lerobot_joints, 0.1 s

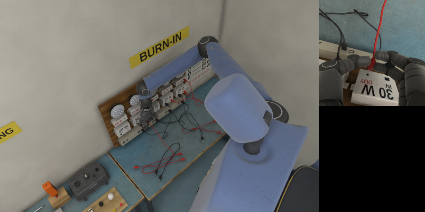R joints 90 42 -115 99 -63 -12 56, 778 -288 161, 12 -4 -99, 0 100 -5, 5, tips 0 -14 158, 15 14 159, -15 14 161. Torso joints 918. Base. Camera 8 395 1424, 47 -50 -73, -78 -61 -8
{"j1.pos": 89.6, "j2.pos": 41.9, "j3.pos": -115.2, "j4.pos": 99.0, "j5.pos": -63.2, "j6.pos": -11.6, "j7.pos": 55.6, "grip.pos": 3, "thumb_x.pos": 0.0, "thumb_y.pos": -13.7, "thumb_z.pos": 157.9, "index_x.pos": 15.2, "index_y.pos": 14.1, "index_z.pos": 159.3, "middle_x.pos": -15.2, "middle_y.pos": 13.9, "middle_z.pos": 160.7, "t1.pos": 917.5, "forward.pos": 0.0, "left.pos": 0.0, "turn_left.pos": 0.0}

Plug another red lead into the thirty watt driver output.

{"j1.pos": 89.5, "j2.pos": 42.3, "j3.pos": -115.4, "j4.pos": 99.4, "j5.pos": -62.1, "j6.pos": -13.1, "j7.pos": 54.0, "grip.pos": 0, "thumb_x.pos": 0.0, "thumb_y.pos": -5.9, "thumb_z.pos": 153.7, "index_x.pos": 15.2, "index_y.pos": 8.0, "index_z.pos": 156.2, "middle_x.pos": -15.2, "middle_y.pos": 4.9, "middle_z.pos": 156.4, "t1.pos": 917.5, "forward.pos": 0.1, "left.pos": 0.0, "turn_left.pos": 0.0}
